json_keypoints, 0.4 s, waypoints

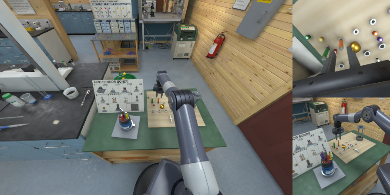R 574 422 115, 0 -1 -100, 34 -94 0, 30. Base. Head 33 49. Camera 7 198 774, 56 36 -75, 54 -84 0
{"arm": {"points": [574.1, 422.9, 235.2, 565.2, 445.5, 115.1, 582.0, 398.7, 115.3]}, "base": [0.0, 0.0, 0.000], "head": [0.572, 0.847]}

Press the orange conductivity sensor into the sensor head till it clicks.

{"arm": {"points": [574.4, 423.5, 205.3, 565.4, 446.1, 85.2, 582.2, 399.4, 85.4]}, "head": [0.570, 0.847]}
